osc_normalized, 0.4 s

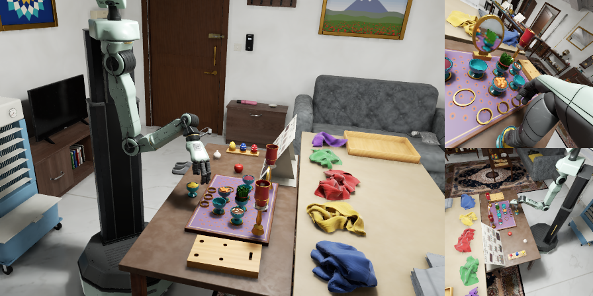R 469 241 896, 2 1 -100, 99 -14 2, 76, tips 20 9 149, 31 103 150, 8 104 150, -13 49 79. Base. Camera 1737 -414 1642, -79 47 -39, 50 87 5

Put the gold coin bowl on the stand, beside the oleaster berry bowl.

[-0.200, -0.150, -0.125, 0.000, 0.006, 0.001, -0.31, 0.000, 0.000, 0.000, 0.000, 0.000, 0.000, 0.000, 0.000, 0.000, 0.000, 0.000, 0.000, 0.000, 0.000, 0.000]
